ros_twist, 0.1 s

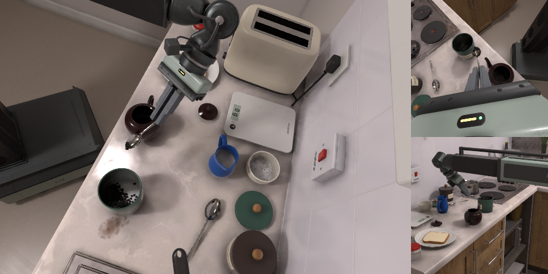R 423 -579 156, -59 -19 -79, -30 96 -1, 7. Camera 293 -872 703, 34 33 -88, 87 -46 17

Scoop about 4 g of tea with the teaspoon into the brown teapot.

twist: {linear: {x: 0.118, y: 0.137, z: 0.007}, angular: {x: 0.00, y: 0.00, z: 0.00}}
gripper: {position: 0.000}
